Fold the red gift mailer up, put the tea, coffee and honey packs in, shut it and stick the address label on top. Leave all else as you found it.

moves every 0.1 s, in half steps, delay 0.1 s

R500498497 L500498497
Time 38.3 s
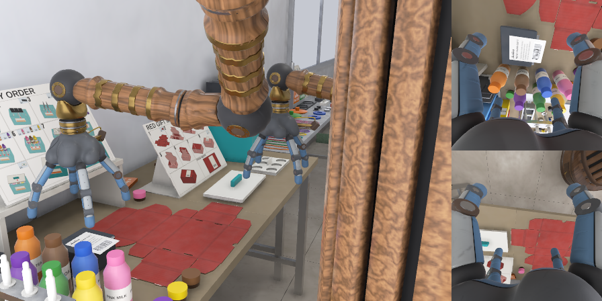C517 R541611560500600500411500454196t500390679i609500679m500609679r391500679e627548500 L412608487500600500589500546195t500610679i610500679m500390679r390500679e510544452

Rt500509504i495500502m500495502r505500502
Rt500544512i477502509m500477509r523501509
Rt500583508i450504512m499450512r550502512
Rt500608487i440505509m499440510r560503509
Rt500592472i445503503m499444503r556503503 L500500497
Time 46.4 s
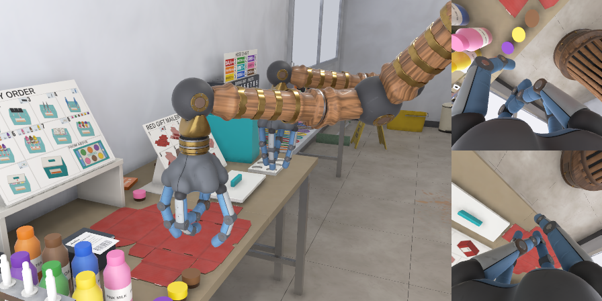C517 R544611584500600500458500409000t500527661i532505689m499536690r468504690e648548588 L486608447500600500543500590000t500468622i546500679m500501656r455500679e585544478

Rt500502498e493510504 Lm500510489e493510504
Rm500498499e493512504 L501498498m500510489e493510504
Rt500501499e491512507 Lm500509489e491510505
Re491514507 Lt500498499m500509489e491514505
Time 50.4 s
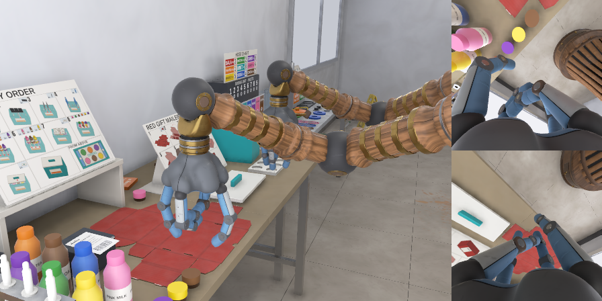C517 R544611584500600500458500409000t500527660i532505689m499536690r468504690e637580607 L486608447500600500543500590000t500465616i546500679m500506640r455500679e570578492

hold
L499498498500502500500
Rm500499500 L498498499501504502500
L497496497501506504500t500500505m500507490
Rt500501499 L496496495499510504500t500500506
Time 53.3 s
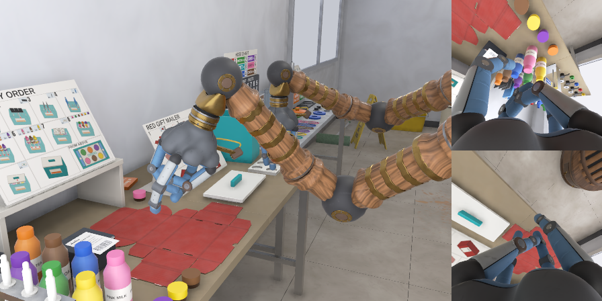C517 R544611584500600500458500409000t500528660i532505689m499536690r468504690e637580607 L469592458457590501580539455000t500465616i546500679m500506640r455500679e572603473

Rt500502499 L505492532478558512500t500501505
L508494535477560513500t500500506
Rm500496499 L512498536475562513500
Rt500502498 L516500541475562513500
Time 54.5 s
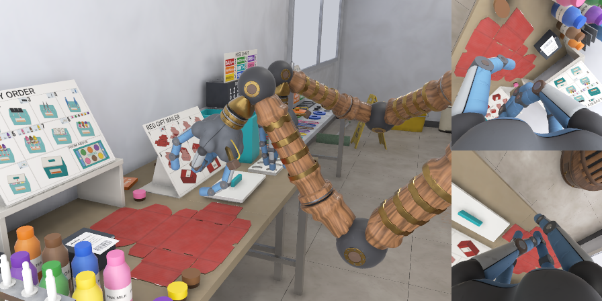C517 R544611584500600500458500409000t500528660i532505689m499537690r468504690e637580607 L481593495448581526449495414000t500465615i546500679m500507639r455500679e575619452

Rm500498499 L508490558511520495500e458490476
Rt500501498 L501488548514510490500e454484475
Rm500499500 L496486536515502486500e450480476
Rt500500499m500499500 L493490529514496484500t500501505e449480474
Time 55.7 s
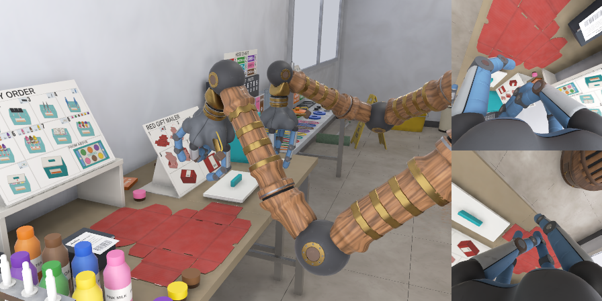C517 R544611584500600500458500409000t500528660i532505689m499536690r468504690e637580607 L482595514474588540451524416000t500465615i546500679m500507639r455500679e547608432

L497520482497490480500t500501505e461474455
Rt500501499 L497516480495490483500t500501504e460472453
L499514480495492483500e460468453
L499508482494494487500t500501505e458462453
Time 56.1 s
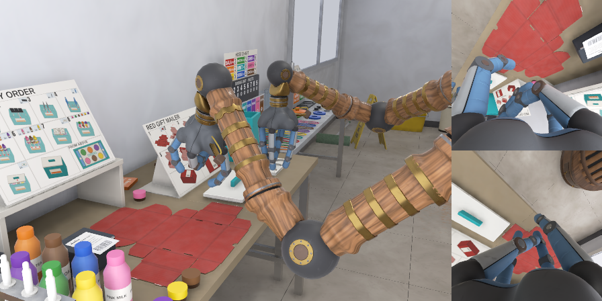C517 R544611584500600500458500409000t500527661i532505689m499536690r468504690e637580607 L482599510484592535461527412000t500465615i546500679m500507639r455500679e539602421

L500502485492498492500t500501506e457456456
Rt500504497 L501500489490502494500t500500507e458452462
L502498491491506496500e459450466
Rt500501499 L503498489489506499500m500507490e463450464
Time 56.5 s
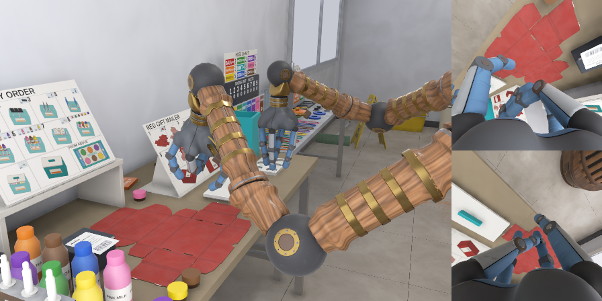C517 R544611584500600500458500409000t500528660i532505689m499536690r468504690e637580607 L482601508489595529464523410000t500465615i546500679m500507639r455500679e530593412

L503498487490506501500e466450468
Rm500497499 L503500487490508501500t500501505m500507490e469452469
Rt500501498 L503504482490508501500t500501504e471454471
Rt500500499 L502506479490506501500e476454471
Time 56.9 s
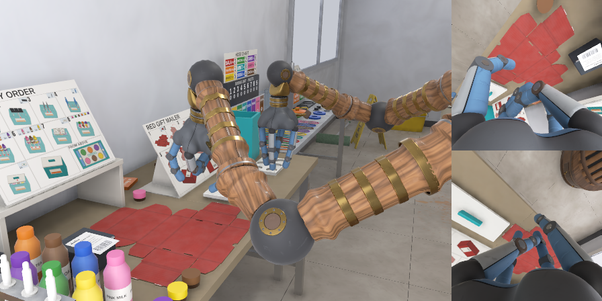C517 R544611584500600500458500409000t500528660i532505689m499536690r468504690e637581607 L482602505490597521459515410000t500465615i546500679m500507640r455500679e523583405

Rm500499500 L499510475489504499500t500501505e478454473
Rt500501499 L501512473489502499500t500501506e480456474
Rm500499500 L500514469489502499500t500500507m500507490e482458478
L499514467489502497500e483460478
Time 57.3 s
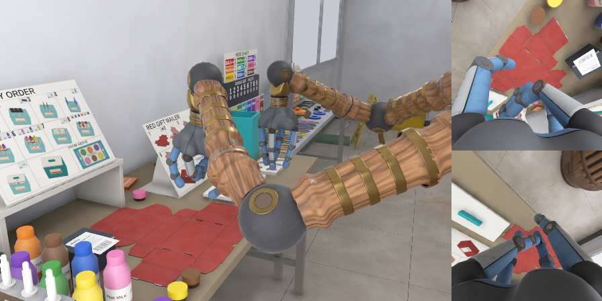C517 R544611583500600500458500409000t500527660i532505689m499536690r468504690e637580607 L482604500490599513456507410000t500465615i546500679m500507639r455500679e519573398

Rm500497499 L497516466489500497500e486462479
Rt500502499 L497514466489500497500e488464480
Rm500497500 L499514465489500497500t500501505e489466484
Rm500498500 L499514465489498499500t500501504e491468482
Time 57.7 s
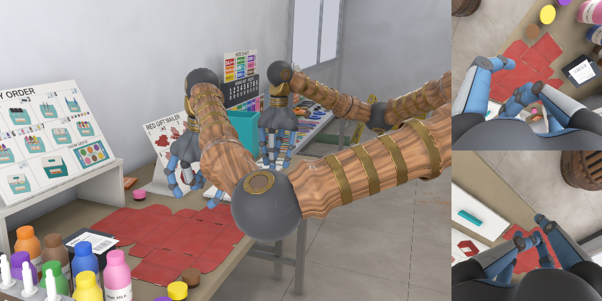C517 R544611583500600500458500409000t500528660i532505689m499535690r468504690e637580607 L481608492492600504456500410000t500465615i546500679m500507640r455500679e517566392

Rm500498500 L499514465491498498500e493472481
Rt500502498m500495499 L499512467493498498500t500501505e494474485
L497510468493498498500t500501506e495476489
Rm500496499 L498510469493498498500t500500507e495478491
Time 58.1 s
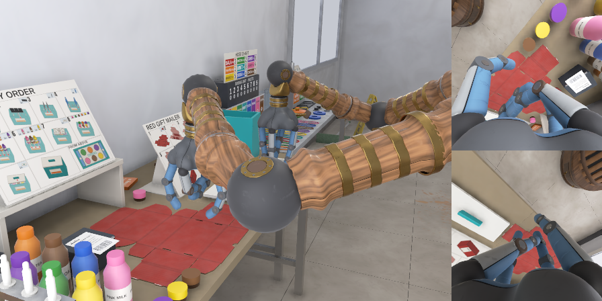C517 R544611583500600500458500409000t500528660i532505689m499537691r468504690e637580607 L481611485493600498458495410000t500465615i546500679m500507639r455500679e515560387

Rt500501499 L499510473493498498500m500507490e496482493
L500508477493498498500e496484495
L500506479495498497500e497486497
Rt500500499m500497499 L499504482496498499500t500501505e497488497
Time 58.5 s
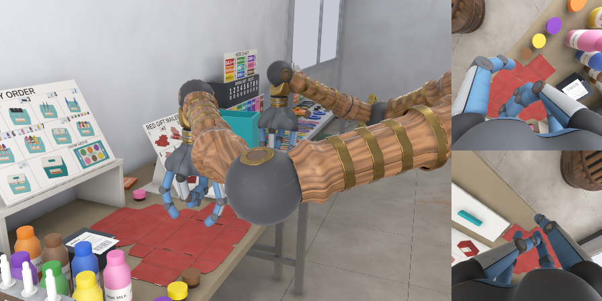C517 R544611583500600500458500409000t500528660i532505689m499536690r468504690e637580607 L480614479495600492459491409000t500465615i546500679m500507640r455500679e515556385

L500502485t500501504e498492499
Rm500498499 L501502489e499496502
Rt500501499 Lt500501505
Lt500500506
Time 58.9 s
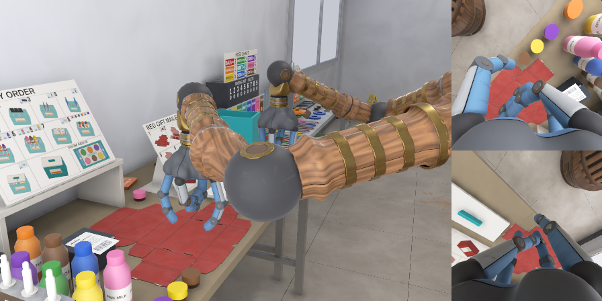C517 R544611583500600500458500409000t500527660i532505689m499535690r468504690e637580607 L480615476495599491459490409000t500465615i546500679m500507639r455500679e515555384

Rm500502501 L502498499500498500500t500500507
Rm500498500
Rt500502499m500496500
Rm500498500
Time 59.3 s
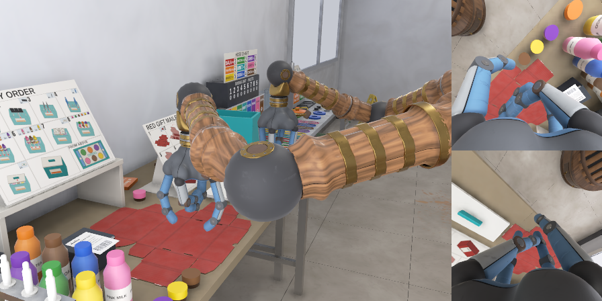C517 R544611583500600500458500409000t500527660i532505689m499536690r468504690e637580607 L480615476496599491460490409000t500465615i546500679m500507639r455500679e515555384

Rm500497500 Lt500501505
Rt500501499m500495499 Lt500501504
Rt500502499m500495499
Rm500496499 Lt500501505
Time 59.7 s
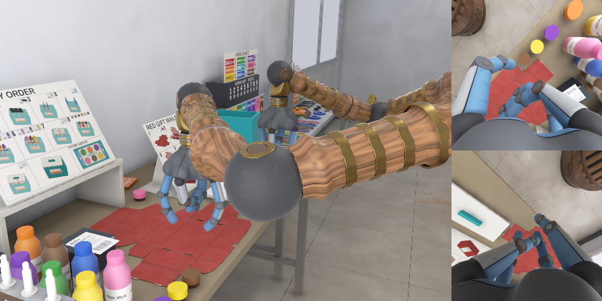C517 R544611583500600500458500409000t500528661i532505689m499536691r468504690e637580607 L480615476496599491460490409000t500465615i546500679m500507639r455500679e515555384

Rt500502498m500496499 Lt500500506
Lt500500507
hold
L502518499496500501500t500501506m500503496e495490512
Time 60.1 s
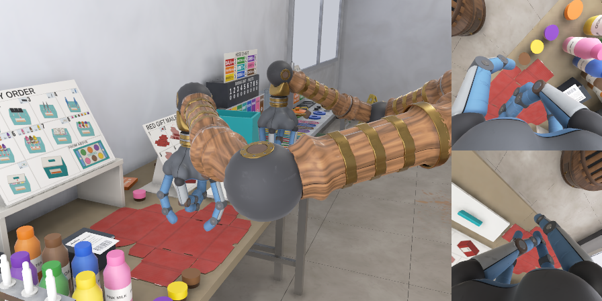C517 R544611583500600500458500409000t500528660i532505689m499536690r468504690e637580607 L480615476496599491460490409000t500465615i546500679m500507639r455500679e515555384

Rt500501499m500497499 L504560499492500502500t500501505e493486519
L504594499489500505500t500502502m500503496e497508526
L501604498488500508500e502530531
Rt500500499m500499500 L503600497489500505500
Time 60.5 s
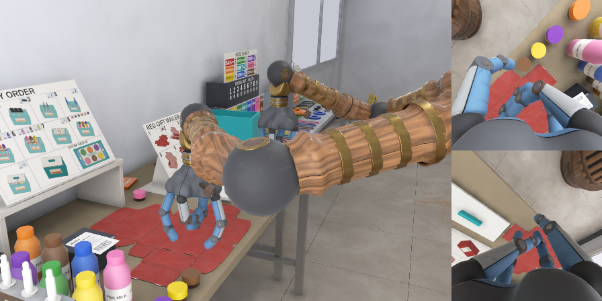C517 R544611584500600500457500409000t500528660i532505689m499536690r468504690e637580607 L480632476493598483461481410000t500466615i546500679m500507640r455500679e514556388

L504590499491500505500
L503576497493500504500t500500504
Rt500502498m500498499 L501558498
Rm500497499 L502536499t500500505
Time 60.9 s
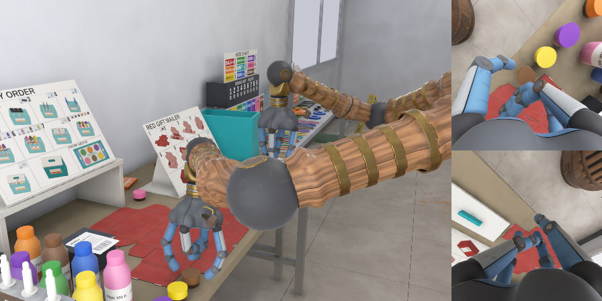C517 R544611583500600500458500409000t500527660i532505689m499536690r468504690e637580607 L480650476491597477461476411000t500466615i546500679m500507640r455500679e516564393

Rm500498499 L503516497t500500506
L501502498
Rt500497503m500497500
Lt500502502m500503496
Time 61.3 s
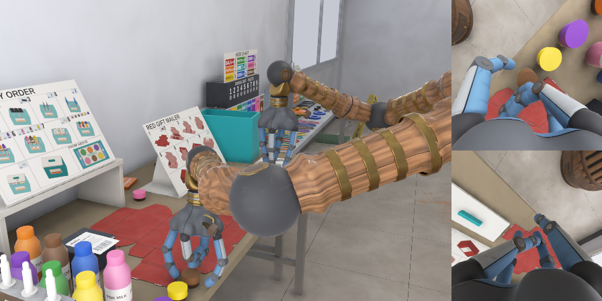C517 R544611583500600500458500409000t500528660i532505689m499536690r468504690e637580607 L480652476491597478461476411000t500465615i546500679m500506641r455500679e516565393

Rm500496500 L502498499
Rm500497500 Li498500501r502500501
Rt500502499m500497499 Lm500503496
Rt500502499m500497499 Lt500500503i498500501m500503496r502500501
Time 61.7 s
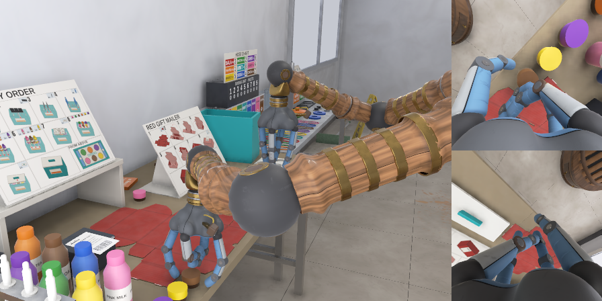C517 R544611583500600500458500409000t500526662i532505689m499535691r468504690e637580607 L480652476491597478461476411000t500467614i544500680m500507640r456500680e516565393

Rt500501499 Lt500500504i498500501r502500501
Rt500503497 Lt500500505i498500501r502500501
Rt500503497 Lt500500506i498500501r502500501
Rt500501499 Li498500500r502500500
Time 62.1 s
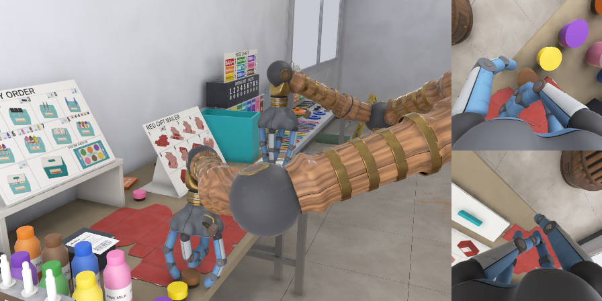C517 R544611583500600500458500409000t500528661i532505689m499536690r468504690e637580607 L480652476491597478461476411000t500466615i542500681m500507640r458500681e516565393

Rt500501499 Li498500500r502500500
Lt500501502i498500500m500503496r502500500
Rt500501499 Li498500500r502500500
Li498500500r502500500
Li498500500m500503496r502500500
Lt500501503i498500500m500503496r502500500
Lt500500504i495500498r505500499
Lt500500505i498500500r502500500
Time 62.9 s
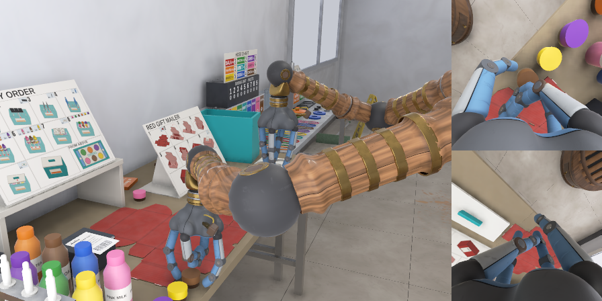C517 R544611583500600500458500409000t500527661i532505689m499536690r468504690e637580607 L480652476491597478461476411000t500466615i538500681m500507640r462500681e516565393

Lt500500506i498500500m500503496r502500500
Li498500500r502500500
Li498500500
Lt500501502i498500500m500503496r502500500
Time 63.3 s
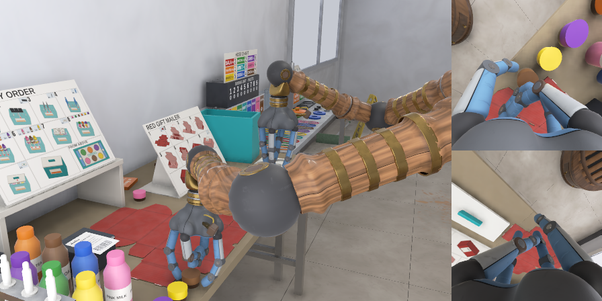C517 R544611583500600500458500409000t500527661i532505689m499536690r468504690e637580607 L480652476491597478461476411000t500465615i535500681m500506641r465500681e516565393

Rm500498499 Lt500502502i498500500r502500500
Li498500500r502500500
Lt500501503i498500500m500503496r502500500
Li498500500m500503496r502500500
Lt500500504i498500500r502500500
Rm500498500 Lt500500505i498500500
Rt500501499 Li498500500r502500500
Lt500500505i497500500r498500500
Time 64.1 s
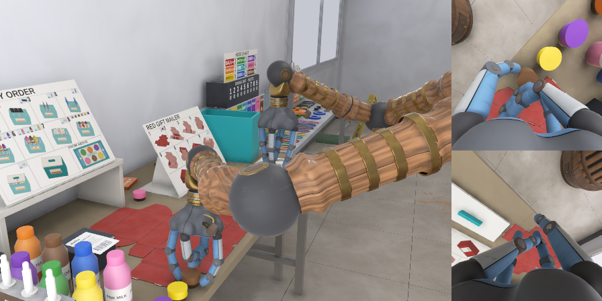C517 R544611583500600500458500409000t500527661i532505689m499536690r468504690e637580607 L480652476490597478461476411000t500466615i531500681m500507640r467500681e516565393

Lt500500506r502500500
Lt500501502i498500500m500503496
Li498500500
Li498500500
Li498501500m500503496
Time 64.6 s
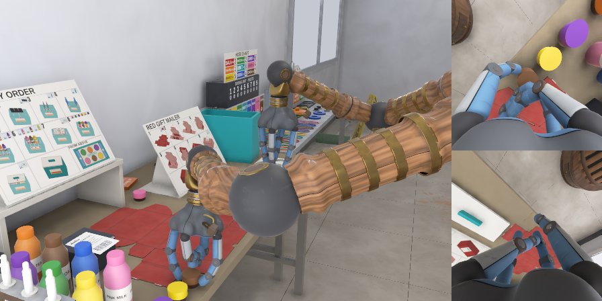C517 R544611583500600500458500409000t500527661i532505689m499536690r468504690e637580607 L480652476490597478461476411000t500466615i529500682m500507640r467500682e516565393

Lt500500503m500503496
Lt500500504i498501500
Lt500500505
Lt500500506
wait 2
L501472498t500501503m500504494e494482502
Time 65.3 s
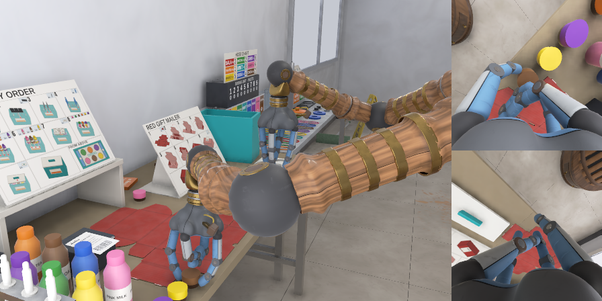C517 R544611583500600500458500409000t500527661i532505689m499536690r468504690e637580607 L480652476491597478461476411000t500465615i528500682m500506641r467500682e516565393

L498446499e490468501
L478442496
L456456491m500504494
L434478487t500501504m500504494
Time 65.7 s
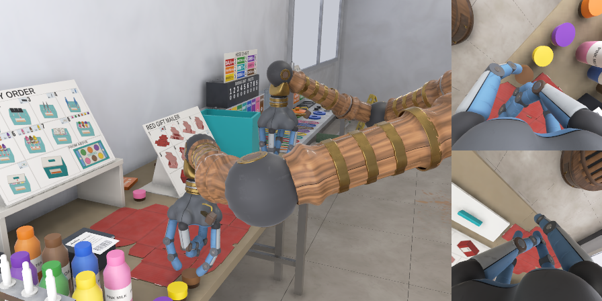C517 R544611583500600500458500409000t500527661i532505689m499536690r468504690e637580607 L477642475490597478461476411000t500466615i527501682m500507640r468500682e515559392

L439492488t500500505
L469498492t500500506
L493498498499500502500t500500507m500504494
Lt500501506
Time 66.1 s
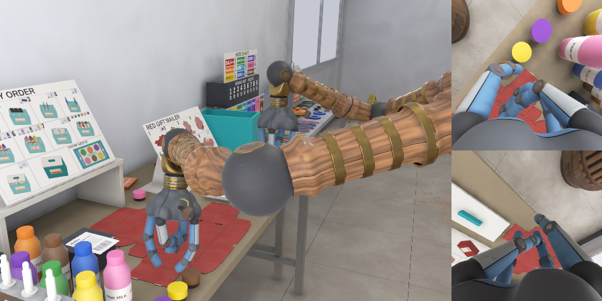C517 R544611583500600500458500409000t500527661i532505689m499536690r468504690e637580607 L467641473491597477461476411000t500465615i527501682m500506640r468500682e514557394

L504498499t500502503
L502498499i504499500r496500500
hold
hold
